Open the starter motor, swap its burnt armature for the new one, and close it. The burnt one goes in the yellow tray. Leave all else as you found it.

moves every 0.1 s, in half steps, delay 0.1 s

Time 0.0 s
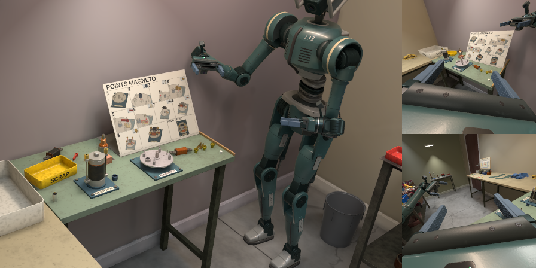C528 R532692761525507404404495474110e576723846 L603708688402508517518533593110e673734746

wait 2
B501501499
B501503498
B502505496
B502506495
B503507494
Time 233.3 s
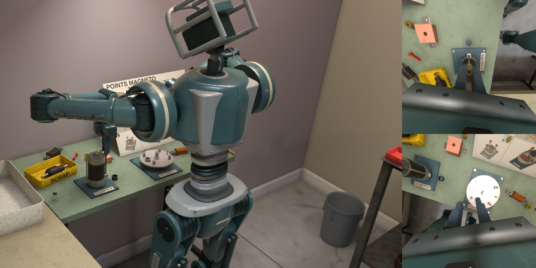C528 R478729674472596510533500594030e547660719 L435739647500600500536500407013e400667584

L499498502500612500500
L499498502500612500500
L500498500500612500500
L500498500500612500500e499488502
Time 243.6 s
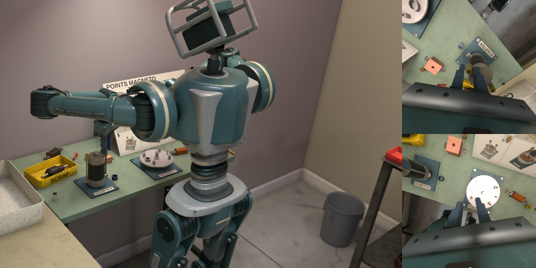C528 R478729674472596510533500594030e547660719 L435738647500600500478500402021e399664584

L500500500500390500500e501508498
L500500500500388500500
L500500500500388500500
L500500500500388500500
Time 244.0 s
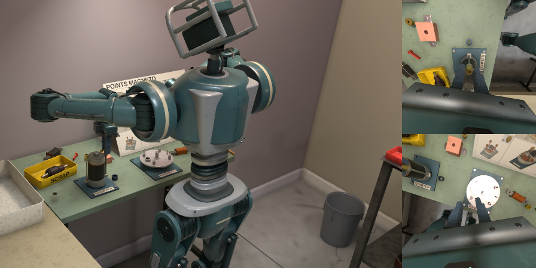C528 R478729674472596510533500594030e547660719 L435738647500600500558500418021e400667584

L500502500500388500500e501508498
L500502500500386500500
L500500500500388500500
L500500500500390500500
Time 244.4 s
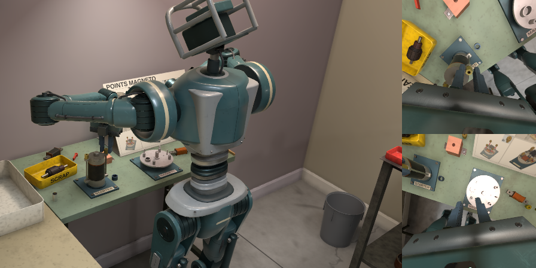C528 R478729674472596510533500594030e547660719 L435739647500600500599500488021e400669583

L500500500500388500500
L501502498500388500500e501504498
L500500500500388500500
L500500500500388500500
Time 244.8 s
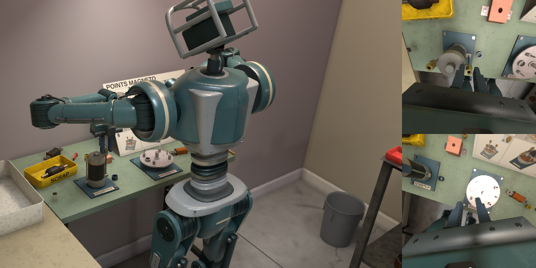C528 R478729674472596510533500594030e547660719 L435739647500600500575500566021e400671582

L500500500500388500500
L500500500500392500500
L500500500500400500500
L500500500500416500500
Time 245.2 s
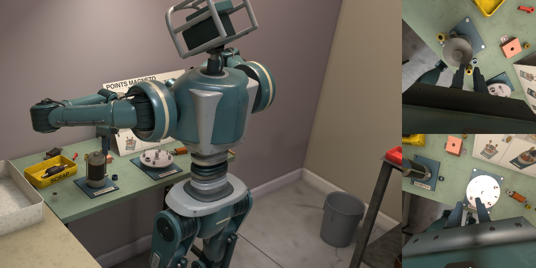C528 R478729674472596510533500594030e547660719 L435739647500600500503500600021e400674581

L500502500498450499500
hold
L500500500500498500500
hold
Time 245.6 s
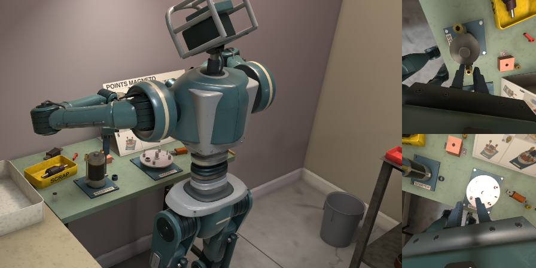C528 R478729674472596510533500594030e547660719 L435739647500600500472500596021e401676581

L500500500500500500480
hold
hold
hold
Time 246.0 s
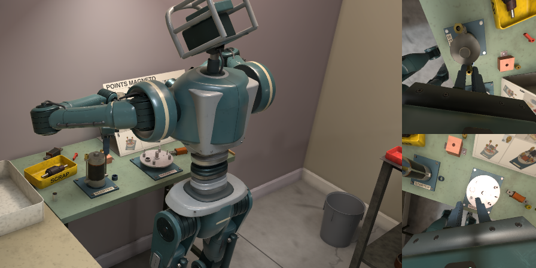C528 R478729674472596510533500594030e547660719 L435739647500600500472500596013e401676581

L499500502500504500500
L499500502500526500500
L499500502500554500500e497486503
L500500500500580500500
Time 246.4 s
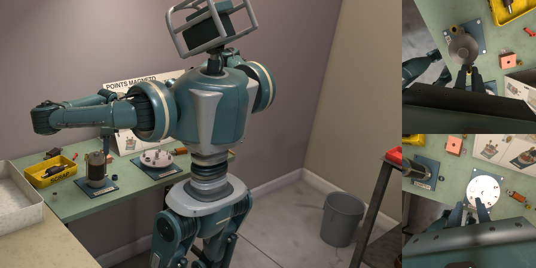C528 R478729674472596510533500594030e547660719 L435739647500600500486500599013e401676581

L500500500502600501500
L499500502502612501500
L499500502502612501500
L499500502502612501500e497482505
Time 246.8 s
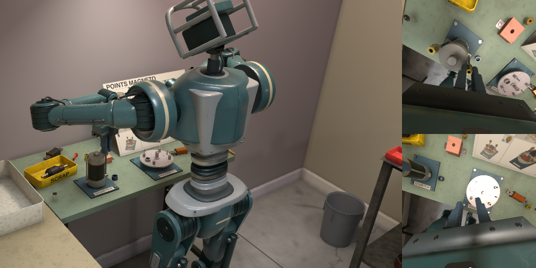C528 R478729674472596510533500594030e547660719 L435739647500600500557500582013e400673582

L499500502502612501500
L499500502502612501500
L499500502500612500500
L499500502500612500500
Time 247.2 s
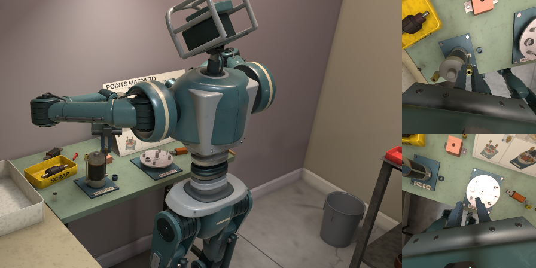C528 R478729674472596510533500594030e547660719 L435739647500600499599500513013e400670583

L499500502500612500500
L499498502500612500500e498484504
L499498502501612498500
L499498502501612498500
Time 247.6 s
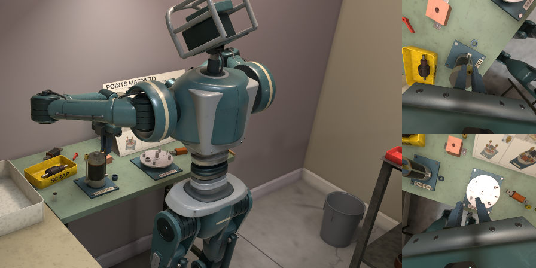C528 R478729674472596510533500594030e547660719 L435739647500600499577500436013e400668584

L499498502501614498500
L500498500501614498500
L500498500500616500500e498482504
L500498500500618500500
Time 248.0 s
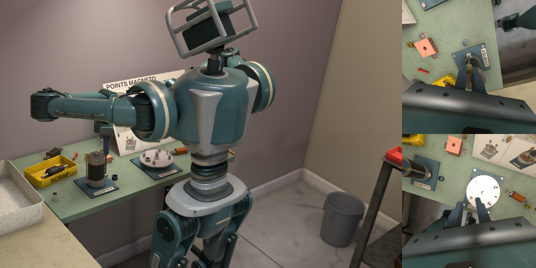C528 R478729674472596510533500594030e547660719 L435739647500600500506500400013e400666584

L500498500500618500500
L502498501500600500500
L502498501500576500500
L500498500500544500500
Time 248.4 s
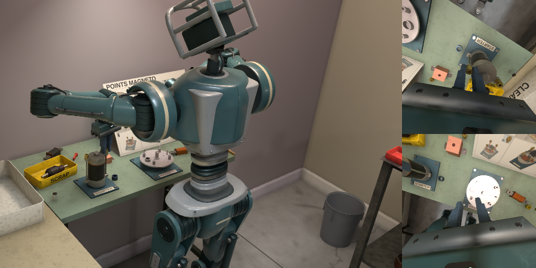C528 R478729674472596510533500594030e547660719 L435739647500600500437500422015e399664585

L500500500
hold
L500500500500504500500
hold
hold
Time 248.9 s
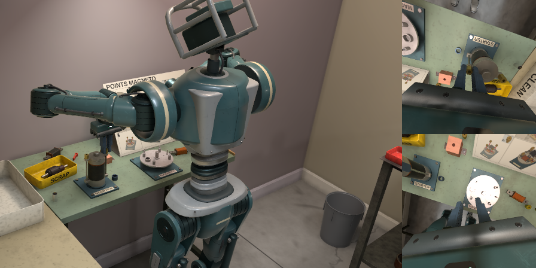C528 R478729674472596510533500594030e547660719 L435739647500600500428500430014e399663585

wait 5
L500502500500502500510
L500502500500502500508
hold
hold
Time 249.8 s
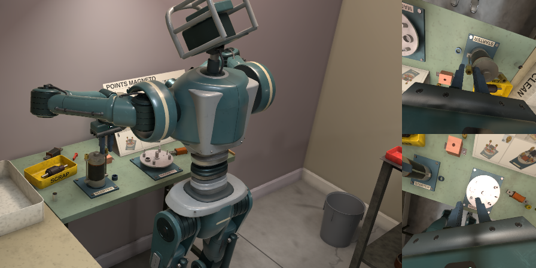C528 R478729674472596510533500594030e547660719 L435739647500600500428500431022e399663585

L500500500500482500500
L500500500500450500500
L500500500500422500500
L500500500500402500500e499502497
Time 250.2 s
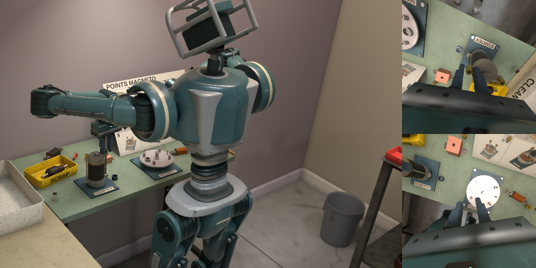C528 R478729674472596510533500594030e547660719 L435739647500600500440500420022e399664585

L500498500500392500500
L500498500500388500500
L500500500500390500500
L500502500500388500500
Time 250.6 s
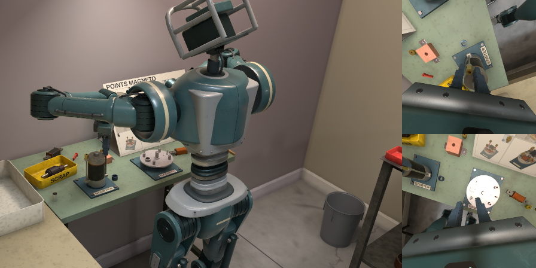C528 R478729674472596510533500594030e547660719 L435739647500600500514500401022e399665584

L500500500500388500500
L500500500500388500500e501504498
L500500500500394500500
L500500500500408500500
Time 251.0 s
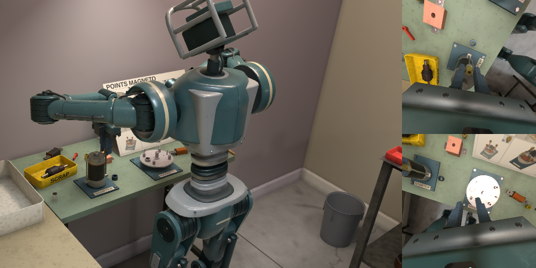C528 R478729674472596510533500594030e547660719 L435739647500600500583499444022e400668583

L500500500500434500500
L500500500500470500500
hold
hold
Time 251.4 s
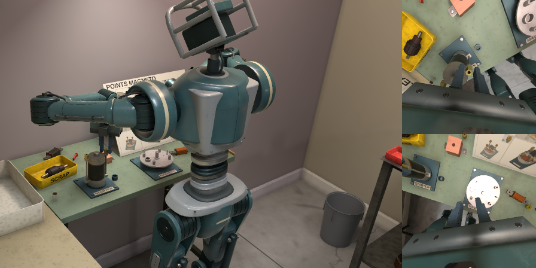C528 R478729674472596510533500594030e547660719 L435739647501600500599499489022e400669583

L500490500
L499478497499500502500
L494466495499492502500
L488462488500484500500
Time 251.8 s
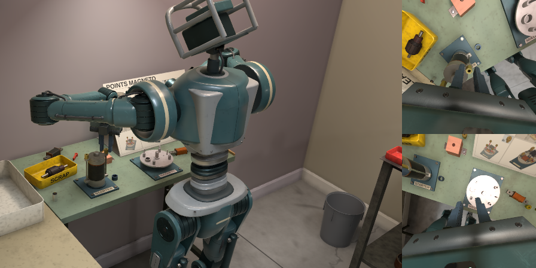C528 R478729674472596510533500594030e547660719 L435737647500600500599500489022e400668583

L480472482501476498500
L472490476500470500500
L468498474500466500500
L470500475500466500500
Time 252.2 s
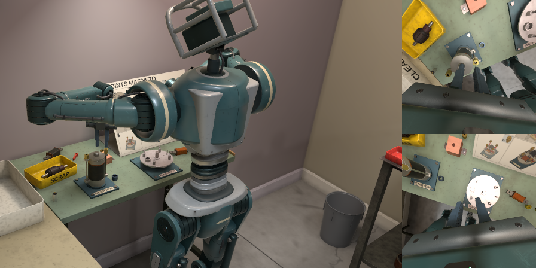C528 R478729674472596510533500594030e547660719 L431731643500600500600500506022e399666577

L471500473500466500500
L471500473500466500500
L470504475500466500500
L473512477500470500500
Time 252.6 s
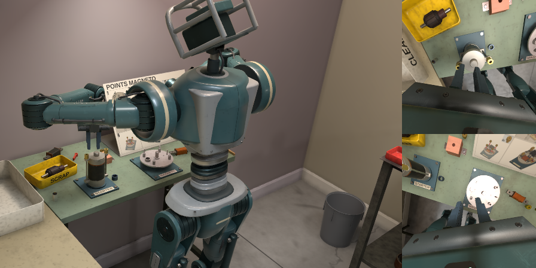C528 R478729674472596510533500594030e547660719 L424731638500600500595500531022e398665568

L481524484500478500500
L489534490500488500500
L495532496
L498522499500498500500
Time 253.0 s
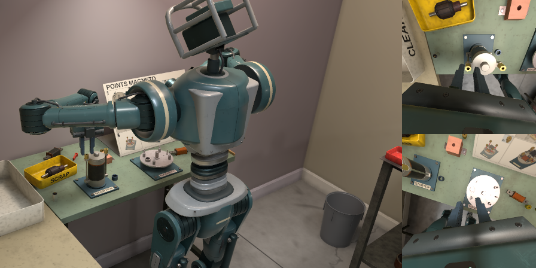C528 R478729674472596510533500594030e547660719 L420736634500600500588500547022e399667563

L500510500
hold
hold
hold
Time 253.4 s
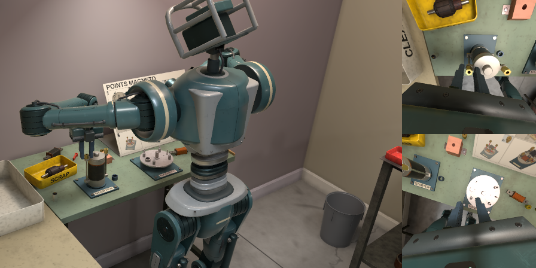C528 R478729674472596510533500594030e547660719 L420739634500600500588500548022e399668564

L500500500500500500478
hold
hold
hold
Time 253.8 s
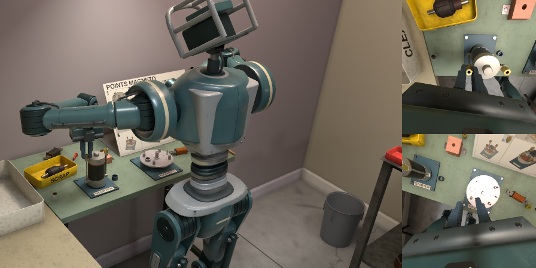C528 R478729674472596510533500594030e547660719 L420739634500600500588500548013e399668564

L500500500500512500500
L499500502500534500500e499494506
L499500502500562500500
L500500500500588500500
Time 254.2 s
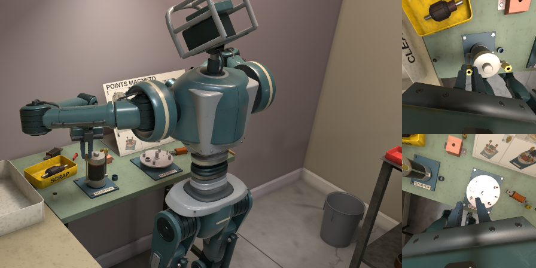C528 R478729674472596510533500594030e547660719 L420739634500600500595500532013e399667564

L500500500500604500500
L500500500500610500500e498490504
L499500502500610500500
L499500502500610500500
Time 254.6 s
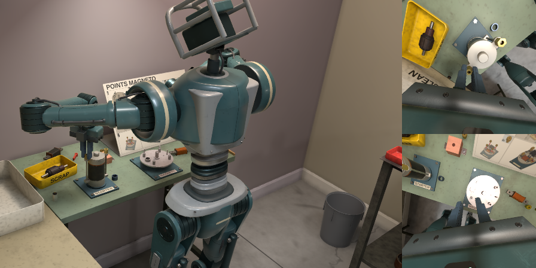C528 R478729674472596510533500594030e547660719 L420739634500600500591500459013e399666564

L497500501500612500500
L497500501502610501500e499488502
L497500501502612501500
L499500502502614501500
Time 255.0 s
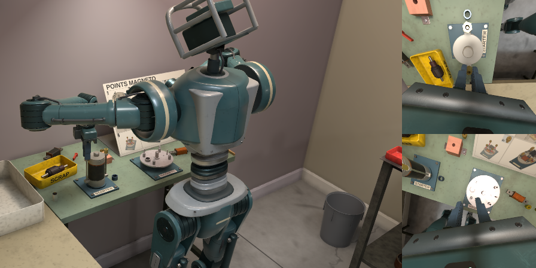C528 R478729674472596510533500594030e547660719 L420739634500600500535500406013e398665565

L499500502502614501500
L499500502500616500500
L499500502500616500500
L500500500500614500500e499490506
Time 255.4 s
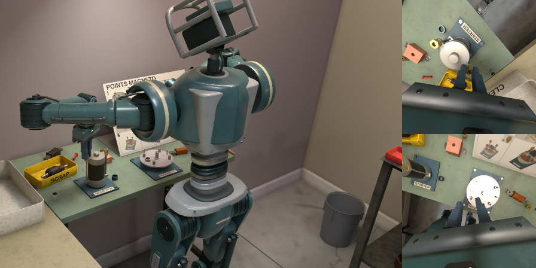C528 R478729674472596510533500594030e547660719 L420739634500600500457500410015e398664565

L500500500502602501500
L501500498500582500500
L501500498500550500500
L500500500500522500500
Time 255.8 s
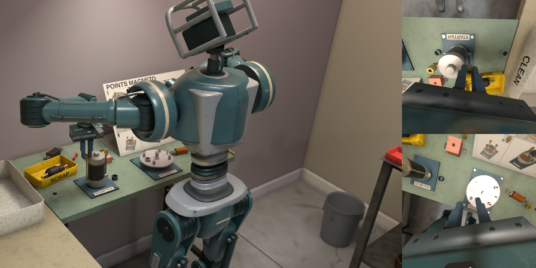C528 R478729674472596510533500594030e547660719 L420739634500600500411500455013e398662566

hold
hold
L500500500500506500510
hold
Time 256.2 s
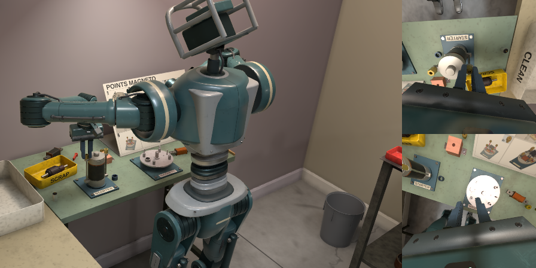C528 R478729674472596510533500594030e547660719 L420739634500600500409500458013e398662566

hold
hold
hold
hold
L501486498500500500523
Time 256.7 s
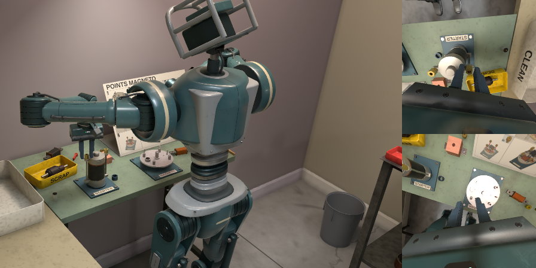C528 R478729674472596510533500594030e547660719 L420739634500600500408500460023e398662566

L502472496500498500500
L509456491500488500500
L516448481500478500500
L523444473500468500500
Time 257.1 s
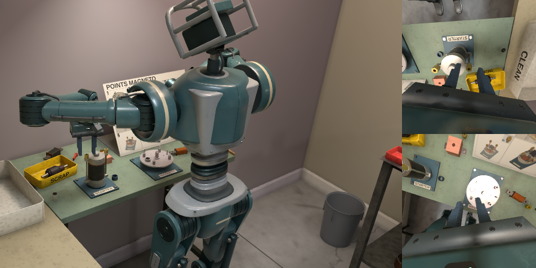C528 R478729674472596510533500594030e547660719 L420733633500600500410500457042e398660564

L527444471500464500500
L527444471500464500500
L524450472498466499500
L519462478498474499500
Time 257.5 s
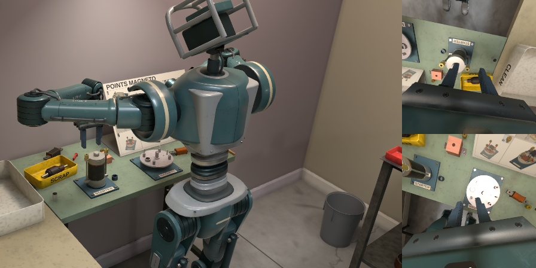C528 R478729674472596510533500594030e547660719 L426721627500600501424500435046e399657558

L511476485500482500500
L505490494
hold
L500500500498500499500
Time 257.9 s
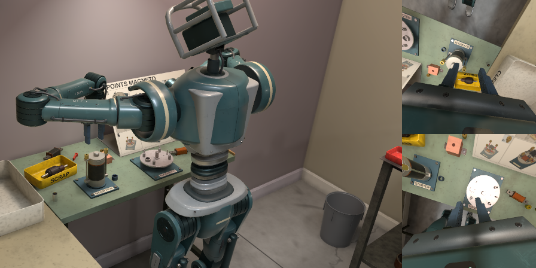C528 R478729674472596510533500594030e547660719 L429715624500600501434500425046e399655555

L500500500
hold
hold
hold
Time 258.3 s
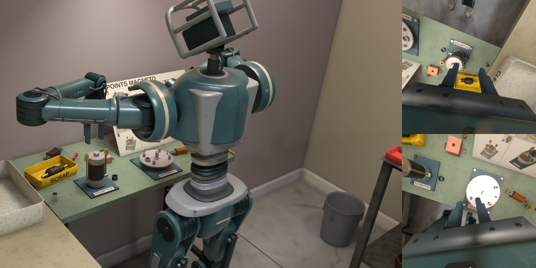C528 R478729674472596510533500594030e547660719 L429715624500600500434500425046e399655555

hold
hold
hold
hold
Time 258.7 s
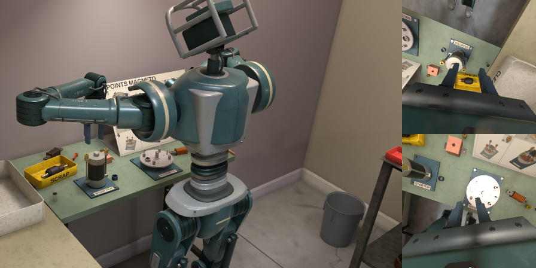C528 R478729674472596510533500594030e547660719 L429715624500600500434500425046e399655555

hold
hold
hold
hold
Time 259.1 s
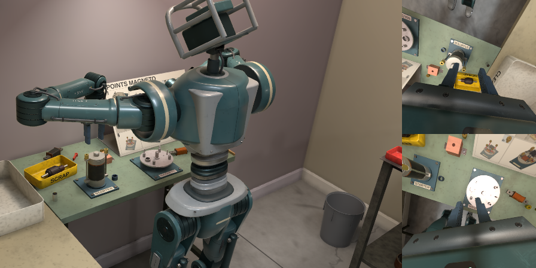C528 R478729674472596510533500594030e547660719 L429715624500600500434500425046e399655555

done
